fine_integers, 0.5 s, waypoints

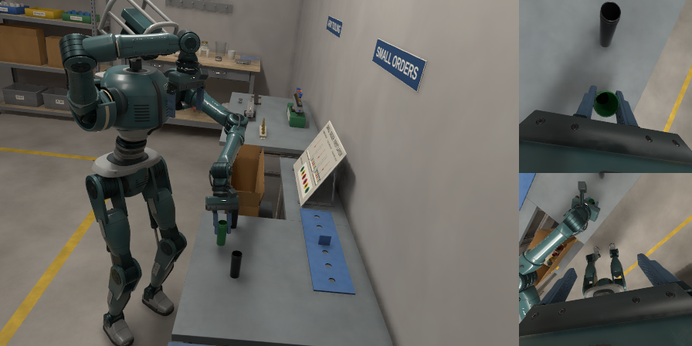R 401 -113 1301, 0 0 -100, 0 -100 0, 110. L 566 -86 903, 36 -30 -88, -64 -77 0, 33. Base. Camera 1224 -969 1685, -47 77 -44, 82 57 12
40082,-11334,130093,-31398,17,-18,11000,56640,-8582,90337,27260,-9836,6712,3273,0,0,0

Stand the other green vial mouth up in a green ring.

40061,-11326,130100,-31399,17,-22,11000,54823,-3403,99887,28450,-7233,7079,0,3,-20,-4
